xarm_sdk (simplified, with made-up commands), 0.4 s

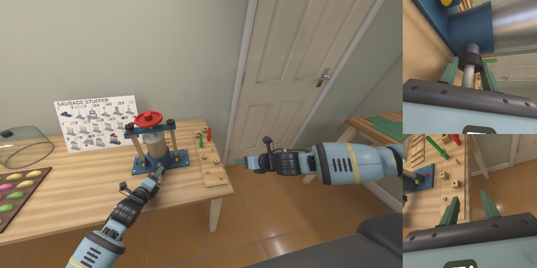R 525 -283 873, 67 28 -69, 14 -96 -26, 44. L 582 101 816, 87 -43 -25, 0 -50 87, 44. Base. Head -12 40. Camera 177 -18 1364, 75 -16 -64, -21 -98 0
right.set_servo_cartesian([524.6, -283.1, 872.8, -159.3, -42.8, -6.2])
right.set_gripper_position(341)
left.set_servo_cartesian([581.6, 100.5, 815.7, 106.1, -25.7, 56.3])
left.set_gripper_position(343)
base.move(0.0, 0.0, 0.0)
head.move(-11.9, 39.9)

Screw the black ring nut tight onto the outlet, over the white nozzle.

right.set_servo_cartesian([524.7, -283.1, 872.8, -159.3, -42.8, -6.2])
left.set_servo_cartesian([582.8, 99.8, 815.1, 124.1, -44.8, 45.7])
left.set_gripper_position(283)
base.move(-0.1, 0.0, 0.0)
head.move(-12.0, 39.9)
